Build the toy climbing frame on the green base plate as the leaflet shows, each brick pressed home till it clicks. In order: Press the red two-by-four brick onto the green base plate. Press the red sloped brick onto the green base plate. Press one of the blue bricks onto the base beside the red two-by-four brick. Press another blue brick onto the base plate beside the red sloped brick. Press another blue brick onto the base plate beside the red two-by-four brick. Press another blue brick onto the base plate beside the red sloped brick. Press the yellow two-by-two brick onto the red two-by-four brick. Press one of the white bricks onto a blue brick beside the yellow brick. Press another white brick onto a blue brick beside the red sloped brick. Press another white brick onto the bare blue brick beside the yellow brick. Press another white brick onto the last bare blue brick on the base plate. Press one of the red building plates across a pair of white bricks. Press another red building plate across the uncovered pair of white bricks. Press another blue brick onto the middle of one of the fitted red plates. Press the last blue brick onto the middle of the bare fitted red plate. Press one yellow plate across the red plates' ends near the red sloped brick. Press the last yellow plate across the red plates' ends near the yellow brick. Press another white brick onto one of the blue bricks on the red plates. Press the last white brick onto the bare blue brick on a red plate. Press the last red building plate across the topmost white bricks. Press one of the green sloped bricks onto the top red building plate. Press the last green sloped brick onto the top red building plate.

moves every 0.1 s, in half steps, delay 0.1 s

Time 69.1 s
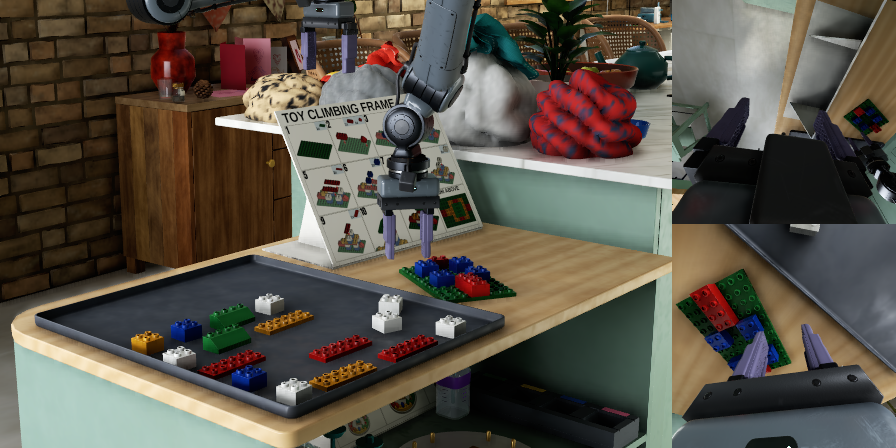C514 R524626693500600500400500493049e540504639 L496562806500600500573500432094e421523758

R418496435499518502500e490498454
R417496437499520502500e489498459
R420496436500520500500e484502456
R419498434500520500500e481504456
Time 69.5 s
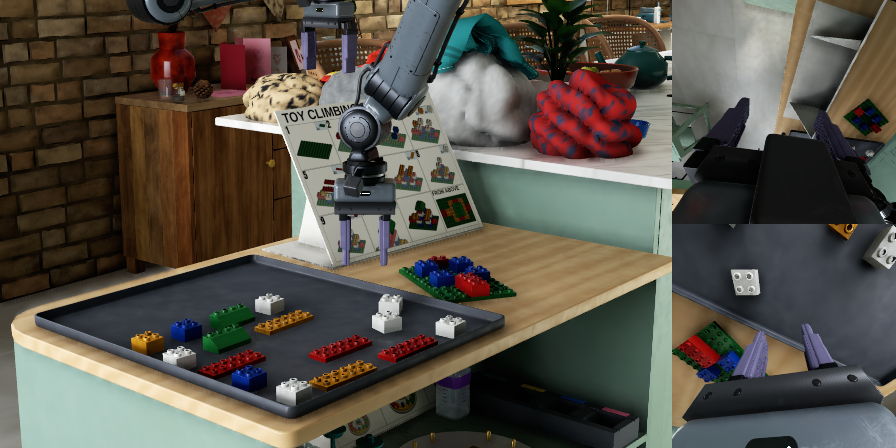C514 R505625678500600500400500508049e538504629 L496562806500600500574500432094e421523758

R420498436500520500500e481504461
R420498439500518500500e479504464
R420500436500518500500e476506467
R418500435500520500500e474508470
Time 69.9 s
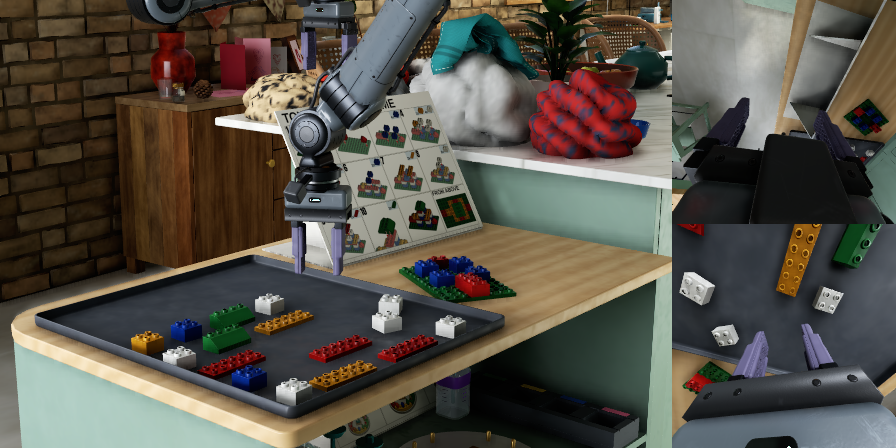C514 R490625666500600500402500521049e534505622 L496562806500600500574500432094e421524758

R420500436500520500500e473510472
R419502438502520501500e471512475
R420502436502520501500e466516479
R421502435500518500500e462520482
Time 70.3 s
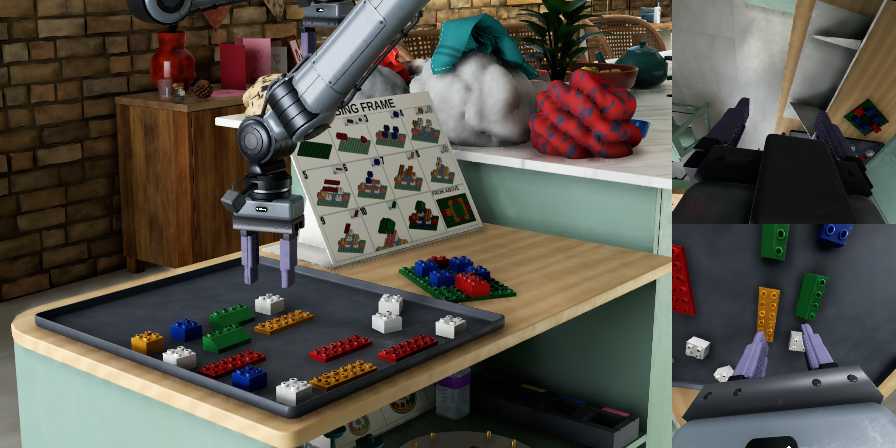C514 R469625649500600500408500538049e526508615 L496562806500600500573500432094e421523758

R420502436500520500500e458524486
R419504438500520500500
R422506437501518498500
R420506436501520498500
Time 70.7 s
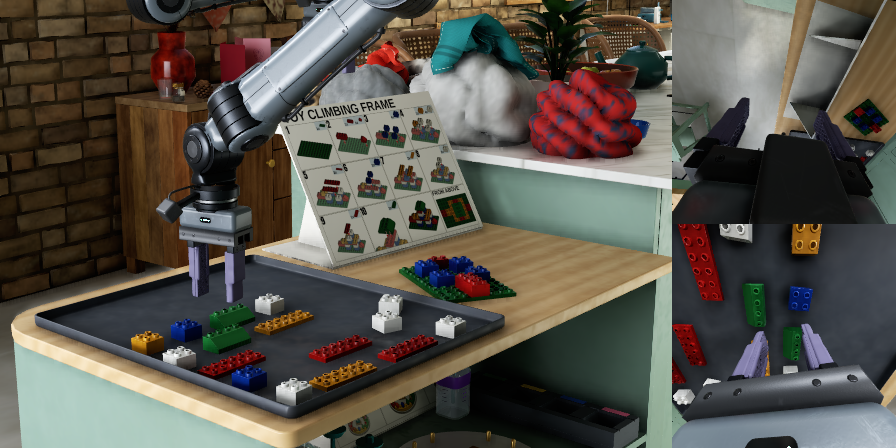C514 R451626635500600500414500552049e515514612 L496562806500600500573500432094e421523758

R420508436500520500500e437526489
R425512440500518500500e438524492
R442518454500516500500e444518494
R457520467500510500500
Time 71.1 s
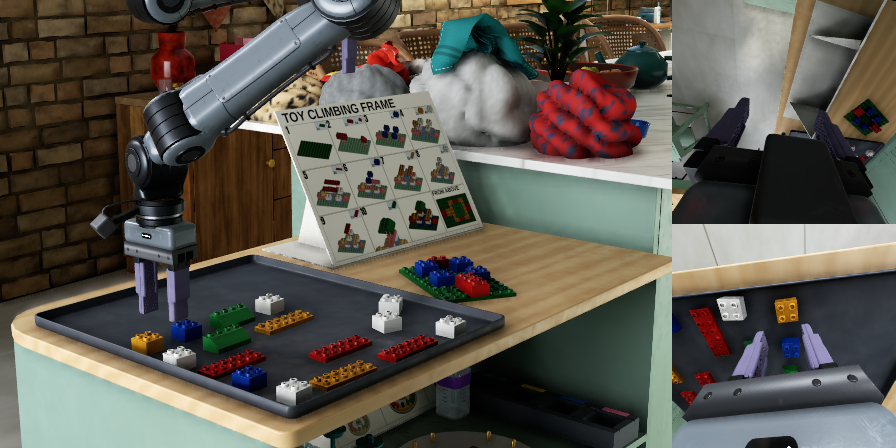C514 R435629622500600500423500563049e502519609 L496562806500600500573500432094e421523758

R481516485500504500500
R495508497
hold
hold
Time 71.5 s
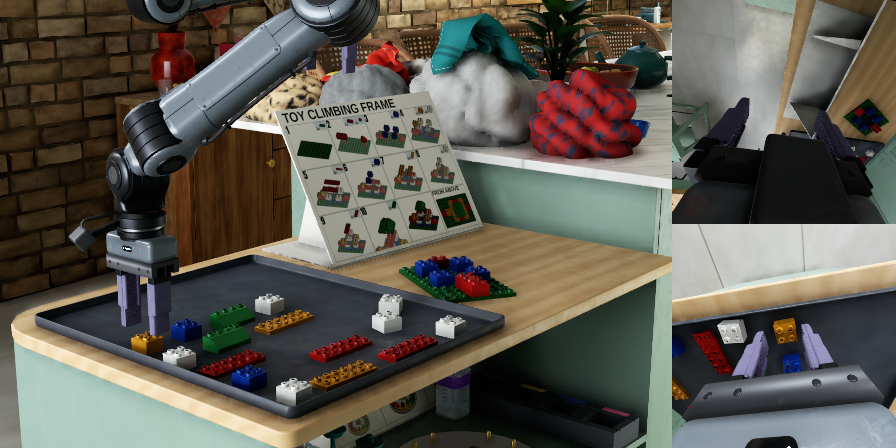C514 R433631620500600500424500565049e498520609 L496562806500600500573500432094e421523758

hold
R501506503
R502514504
R501520506
R499524504
